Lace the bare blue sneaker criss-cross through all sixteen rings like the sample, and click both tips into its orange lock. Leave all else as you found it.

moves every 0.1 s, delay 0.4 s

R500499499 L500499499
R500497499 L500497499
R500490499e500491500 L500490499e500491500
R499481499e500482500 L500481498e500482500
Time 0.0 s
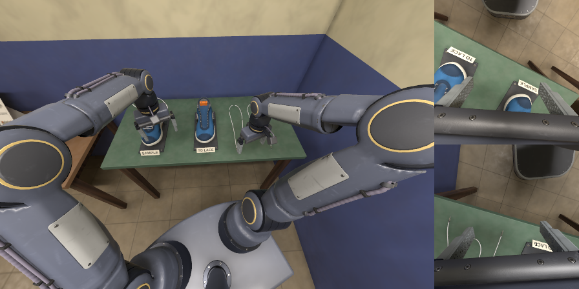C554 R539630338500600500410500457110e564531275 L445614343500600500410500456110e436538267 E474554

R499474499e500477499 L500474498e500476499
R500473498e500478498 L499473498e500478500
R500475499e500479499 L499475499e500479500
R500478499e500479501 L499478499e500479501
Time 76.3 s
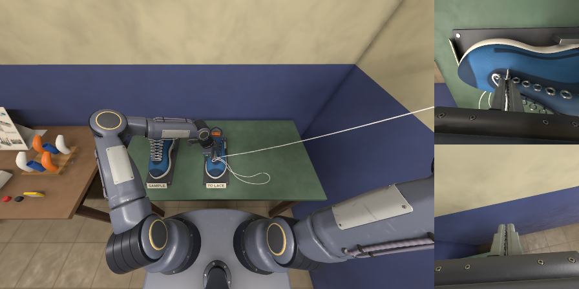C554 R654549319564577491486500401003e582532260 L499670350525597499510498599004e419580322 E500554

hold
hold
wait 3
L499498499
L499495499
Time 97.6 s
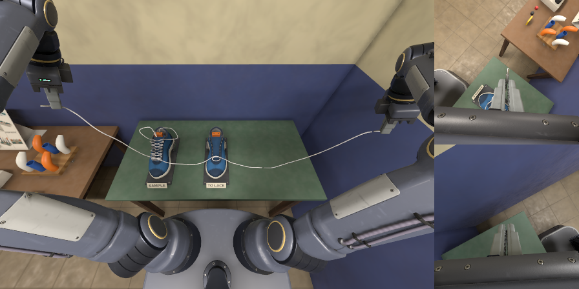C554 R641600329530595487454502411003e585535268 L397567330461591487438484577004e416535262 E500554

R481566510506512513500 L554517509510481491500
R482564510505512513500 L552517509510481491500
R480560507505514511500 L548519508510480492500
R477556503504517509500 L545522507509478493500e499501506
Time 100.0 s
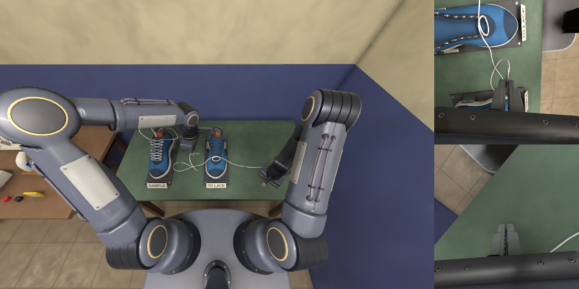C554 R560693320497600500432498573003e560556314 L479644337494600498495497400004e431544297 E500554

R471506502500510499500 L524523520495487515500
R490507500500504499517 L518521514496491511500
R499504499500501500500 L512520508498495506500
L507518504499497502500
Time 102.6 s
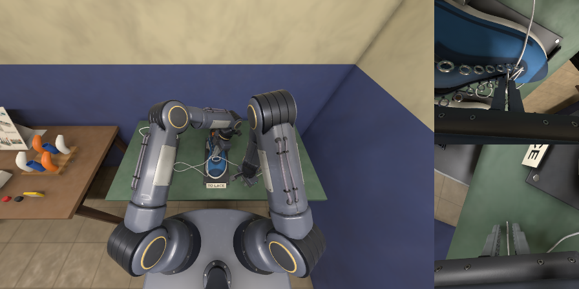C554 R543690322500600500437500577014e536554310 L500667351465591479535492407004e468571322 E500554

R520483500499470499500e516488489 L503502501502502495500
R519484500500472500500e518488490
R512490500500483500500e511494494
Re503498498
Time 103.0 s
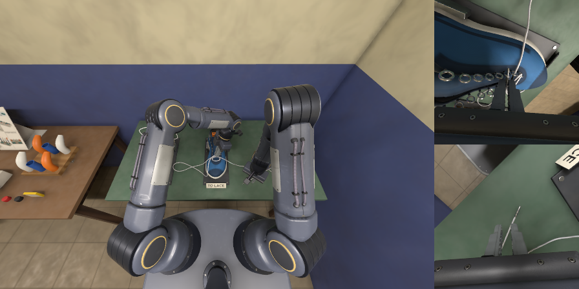C554 R551683322500600500410500545014e543549306 L502668352474595483530492405004e465570322 E500554

hold
R500500500
R500499500500498500500 L500500499500500500510
R500493504501489501500 L500500499500500500509
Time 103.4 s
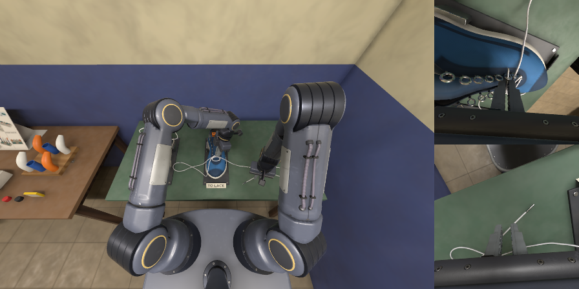C554 R555680322500600500403500525014e548545303 L502668352475595484530492405004e464569322 E500554

R500487508502478503500
R500484510502473504500
R500484510502471503500
R500484510502472503500
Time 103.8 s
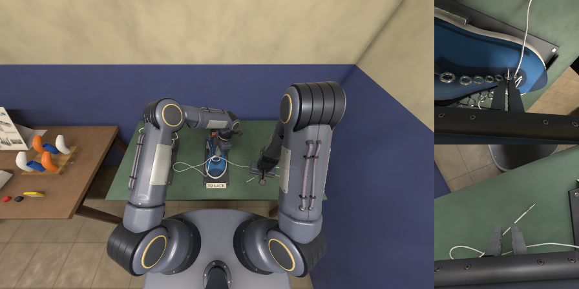C554 R556679323499600500402499519014e549545303 L502668352475595484530491405004e464569322 E500554

R500484510502471503500 L499498499
R500484511503471503500 L499495500
R498485511503472503500 L499492500
R496486512505472502500 L500488500
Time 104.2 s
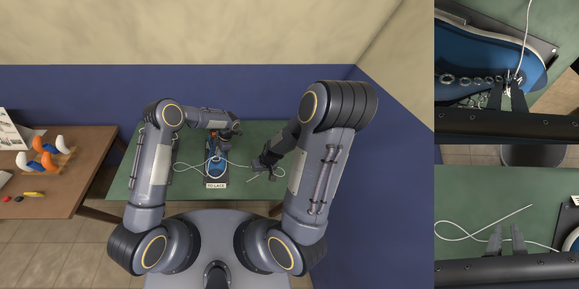C554 R556672328493600502404494474014e557541297 L502668352475595484530491405013e464569322 E500554

R494487514507472501500 L497485499501502499500
R490489515510472499500 L485483495501514495500e476484493
R487490517513472498500 L471483491501527491500e456477488
R483492518516471498500 L463482489501535488500e446474483
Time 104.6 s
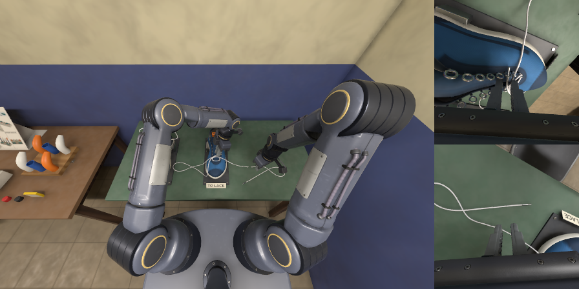C554 R555667333489599503420493441014e565539293 L502666352475595484530491405013e464568322 E500554

R481493520519472498500 L462482488501536488500e445476479
R479495520520473497500 L464484489501536489500e447481477
R476496518519475497500 L467486490501536490500e452488477
R472497516516478498500 L469488492500537492500
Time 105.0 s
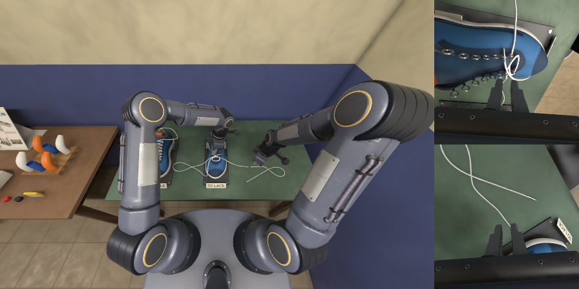C554 R550663341487597518455510411014e568539291 L491658349484598494490492401013e449559317 E500554

R468498513513482498500 L472490493500537493500
R465501510510486498500 L475492495499537495500
R461503507508490499500 L477494496499537497500
R459504504505494500500 L480497497499538499500e478506493
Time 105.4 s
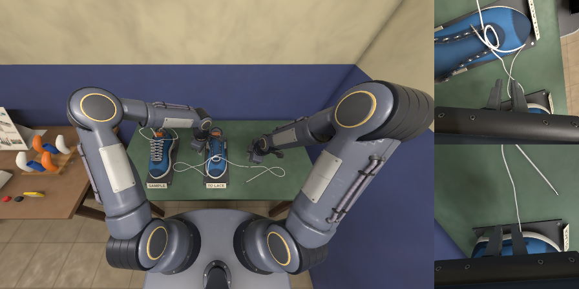C554 R541661348482592535484532407014e568539292 L479653346494600500447497415013e429553307 E500554

R458505501 L482499498500538500500e479508495
R460508500501499500500 L483500499500537500500
R465509499 L484499499500535500500
R479506499 L490499499500523500500
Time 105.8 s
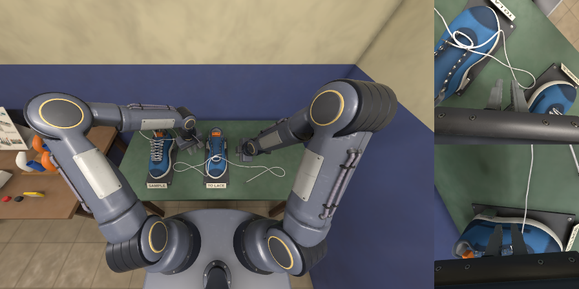C554 R523663352477588542500543410014e555540297 L469650345500600500408500461013e417553301 E500554

L497499499500509500500
hold
hold
L500500499
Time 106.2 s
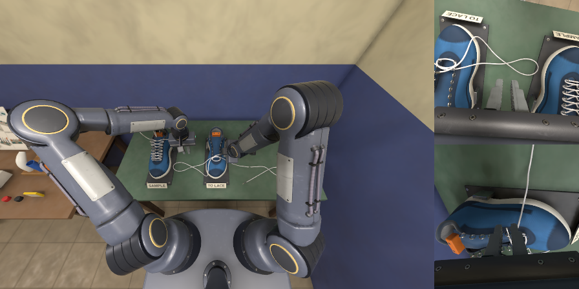C554 R512666352477588542500544410014e540543298 L463651345500600500400500499013e412555299 E500554

hold
L501500499
hold
hold
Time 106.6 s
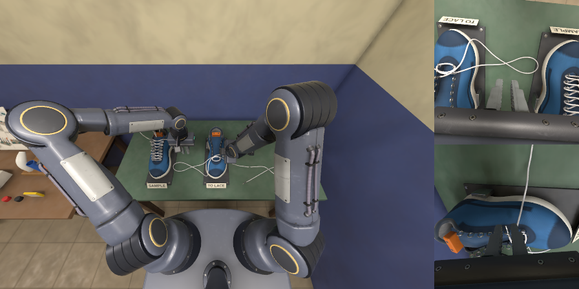C554 R511666352477587543500544410014e540543298 L463651345500600500400500500013e411555299 E500554

hold
R499504502500499500500 L503500500504514505500
R497509505500497500500 L506501501508528509500
R498510506 L508502502510535510500e508499505
R499508504 L507502502510536510500e506499503
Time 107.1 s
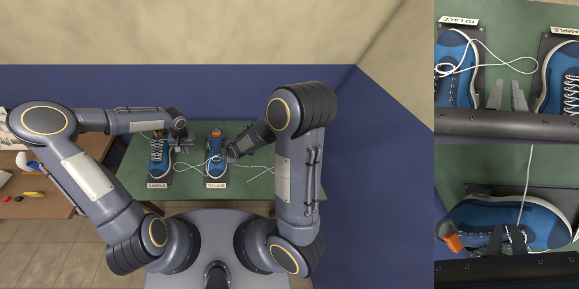C554 R511666352477588543500544410014e540543298 L463651345500600500400500500013e412555299 E500554

R499504501 L507501501511536510500e506498502
R499502499500500500486 L507501501511535510500e506497501
L507501502510534510500e504497500
R500500500 L507501502510535511500e503498500
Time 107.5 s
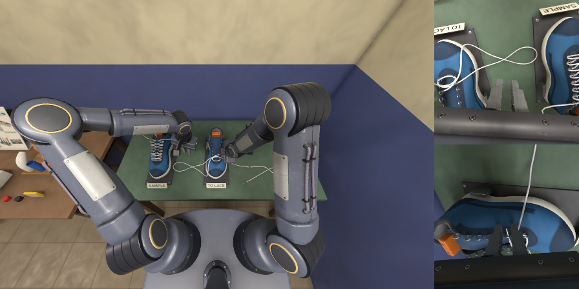C554 R510669354476588542503544410014e540546302 L465652346491599513408487537013e415554300 E500554

L507501502510535510500
L507501502511536510500
L507501502510534510500
L507501501510532510500
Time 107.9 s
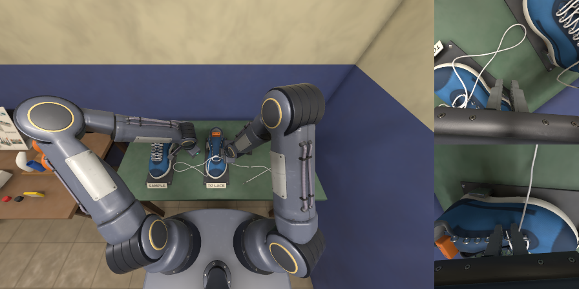C554 R510670354476588542503544410014e539546303 L468652347489594532440468573013e417553300 E500554

L505501500507521506500
hold
L501499500500501500500
hold
